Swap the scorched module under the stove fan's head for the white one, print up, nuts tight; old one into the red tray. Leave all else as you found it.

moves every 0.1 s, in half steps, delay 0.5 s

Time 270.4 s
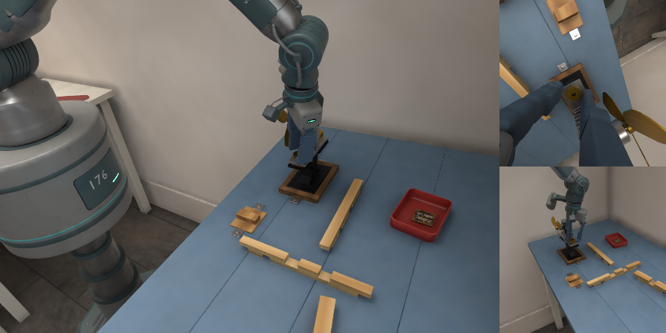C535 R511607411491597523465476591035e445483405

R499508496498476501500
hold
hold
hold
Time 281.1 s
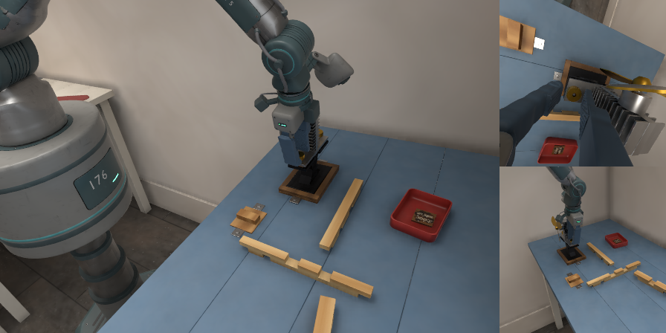C535 R514607411507597524544475586035e442479405

R487502491500388500500
R489508489500392500500
R493512489500418500500
R496512493498448501475
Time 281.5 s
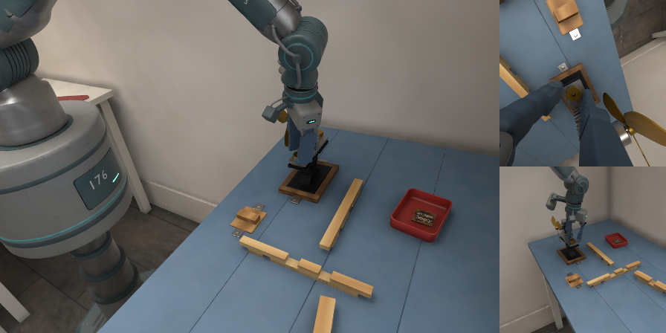C535 R511607411491597523466476591035e445483405

R499506496498476501500
hold
R498498499500500500500
hold
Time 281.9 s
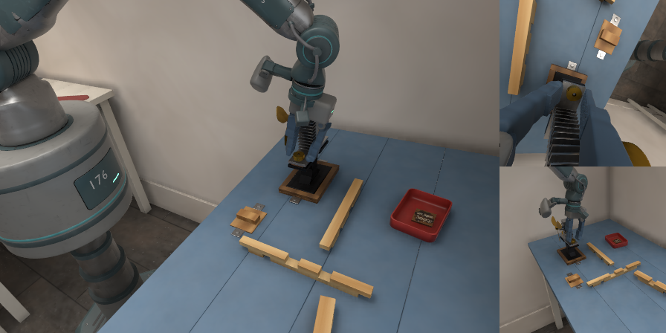C535 R509608409478597510410476537035e448487409

hold
hold
hold
R499498502500534500500
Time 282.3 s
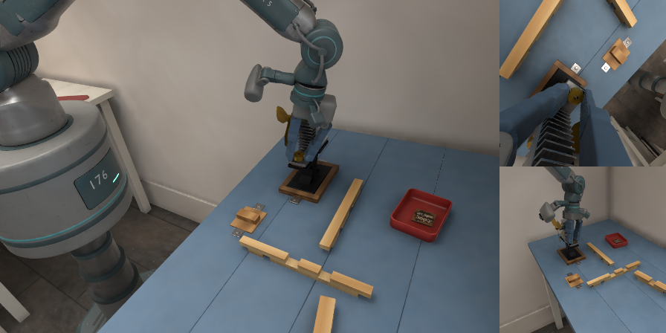C535 R509610408476597504404476514023e449489411

R502498506500568500500
R504498507500596500500
R506498509500612500500
R508498506500620500500
R507498504500620500500
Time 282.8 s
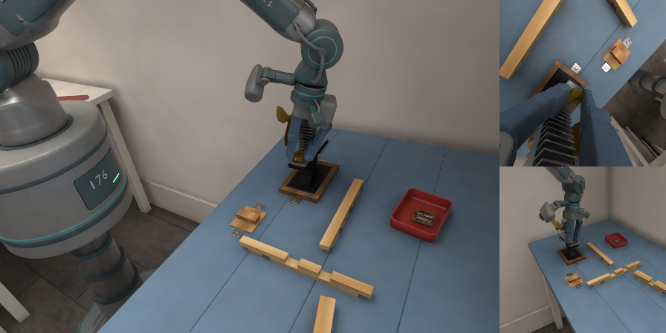C535 R509610408476597504404476516023e449489410

R509498502499620504500
R508496500500620508500
R507496496503620510500
R507496494505616509500
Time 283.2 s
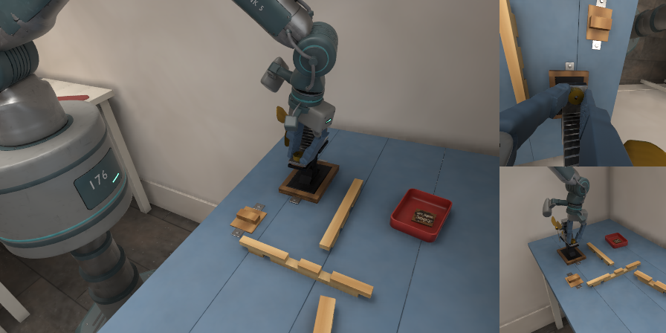C535 R511610410485597519439476576022e448488407

R504498493503604505500
R502496493501584502512
R499496496501548502500
R498496499500518500500
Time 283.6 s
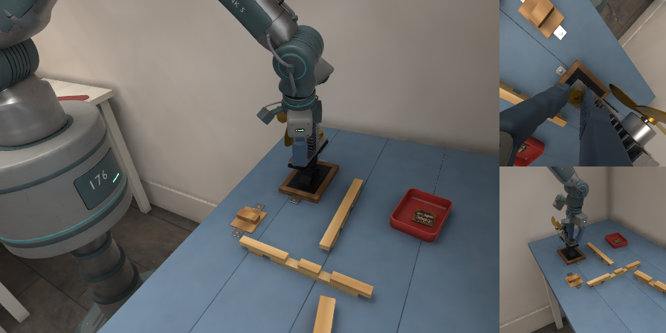C535 R513610411502597524520476595022e444482404

hold
hold
R496498499
R496496499500496500500
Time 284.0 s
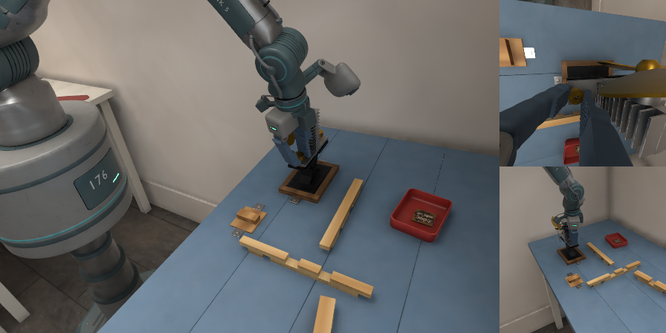C535 R515610409515597520576476560022e441478405

R497490503500484500500
R497484505500464500500
R494482508499432498500
R488486509497404497500
R486492508498392494500
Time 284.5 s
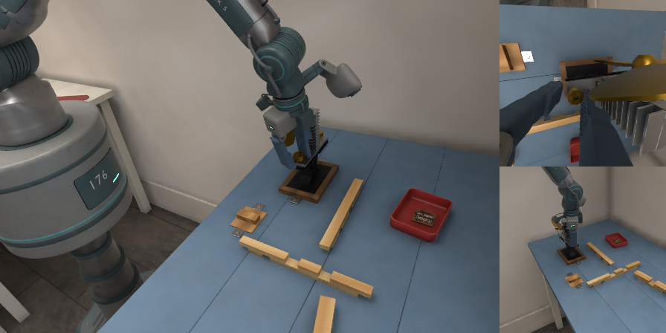C535 R515610409516597520578475557035e441478405

R485496504498390492500
R484498500500390492500
R483496498501388496500
R482498496502388499500
